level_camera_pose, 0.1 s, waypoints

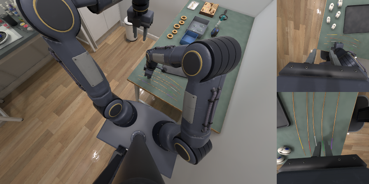R 83 617 370, 0 100 0, -40 0 -92, 12. L 9 361 469, 0 100 0, 91 0 -42, 44. Camera 1457, 0 93 36, 100 0 0
R521654343500600500460500408012 L502590367500600500591500458044

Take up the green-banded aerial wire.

R521659343500600500461500408012
